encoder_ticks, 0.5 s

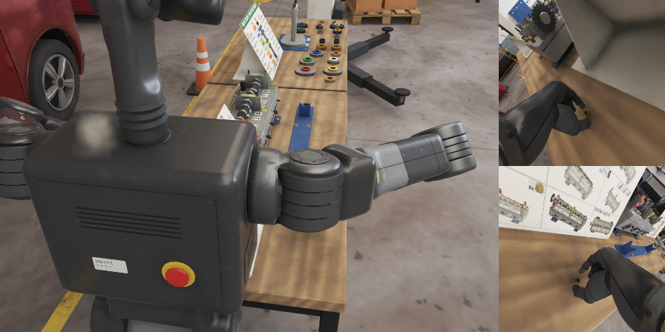R joints 80 47 -123 87 99 -12 -19, 474 -217 21, 0 1 -100, 65 76 1, 15, tips 15 25 124, 15 67 126, 6 43 74, -10 40 66, -21 39 59. L joints 75 41 -115 87 40 -26 57, 514 188 21, 0 0 -100, -91 42 0, 12, tips 15 -27 125, 15 -65 126, 7 -43 74, -9 -40 66, -22 -39 60. Torso joints 389. Base. Camera -525 -244 860, 82 16 -55, 18 -98 -1
2954,2583,644,3035,3173,1913,1832,15,15,25,124,15,67,126,6,43,74,-10,40,66,-21,39,59,2898,2519,741,3035,2507,1753,2696,12,15,-27,125,15,-65,126,7,-43,74,-9,-40,66,-22,-39,60,389,0,0,2048

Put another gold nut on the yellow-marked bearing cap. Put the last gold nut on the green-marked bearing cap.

2937,2581,657,3027,3169,1912,1827,3,15,32,124,17,56,126,6,43,74,-10,40,65,-21,39,59,2889,2515,744,3025,2498,1758,2700,0,15,-38,125,17,-52,126,7,-43,73,-9,-40,65,-21,-39,60,389,0,0,2048
